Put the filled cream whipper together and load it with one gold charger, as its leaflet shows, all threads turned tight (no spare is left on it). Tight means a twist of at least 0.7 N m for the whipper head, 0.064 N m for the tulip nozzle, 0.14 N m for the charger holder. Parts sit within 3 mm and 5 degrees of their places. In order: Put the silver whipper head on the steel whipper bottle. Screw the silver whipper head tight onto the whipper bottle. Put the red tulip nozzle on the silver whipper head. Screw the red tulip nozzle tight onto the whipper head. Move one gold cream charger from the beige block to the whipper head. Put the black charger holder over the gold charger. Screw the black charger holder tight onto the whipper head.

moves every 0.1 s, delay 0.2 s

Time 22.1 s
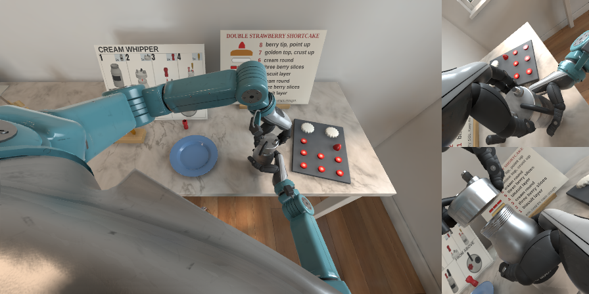C557 R534642330415504552552500585033t516521622i521574623m504564623e560612220 L540618326487599496403487479056t515487624i524416625m506416625e452581324 E530557

hold
L500501501500500498500
L500503502500500497500
L500506502
L500509501500500499500
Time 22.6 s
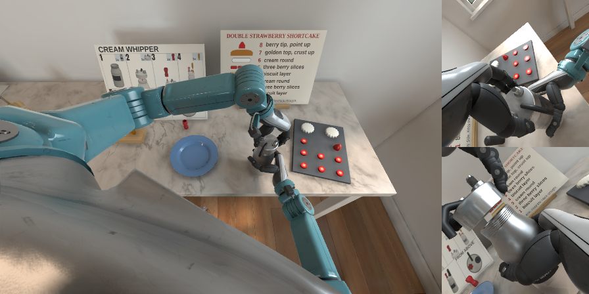C557 R534642330415504552552500586033t516521622i521574623m504564623e560612220 L540619326490599496403489479056t515487624i524416625m506416625e450581323 E530557

L500509500
L500507500
L500506500
L500505500
hold
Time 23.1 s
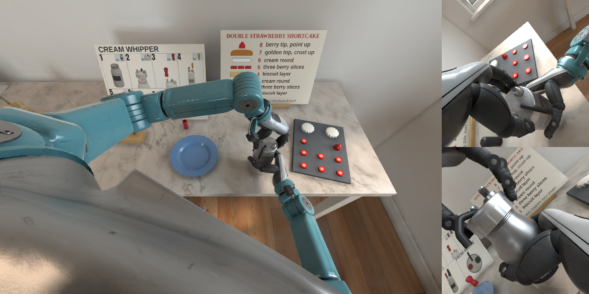C557 R534642330415504552552500586033t516521622i521574623m504564623e560612220 L540624326491600496403490479056t515487624i524417625m506417625e450583322 E530557

hold
Rt500531492 L499502500500508500500
L499502500501519500500
L499502501501533500500
L499502501501545500500
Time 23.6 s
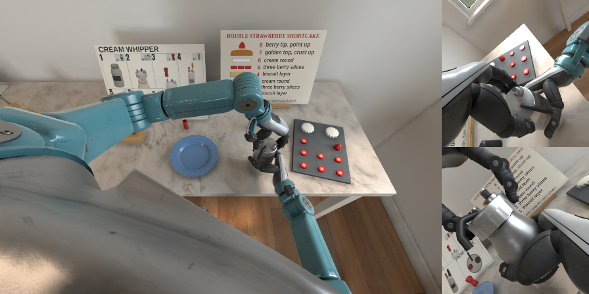C557 R534642330415504552552500585033t515521622i521574623m504564623e560612220 L540624326490600498401490492056t516487624i524417625m506417625e450582323 E530557

L499502501501550499500
L499502501501552499500
L499502500501552500500
L500502500501552500500
L499502501501553500500
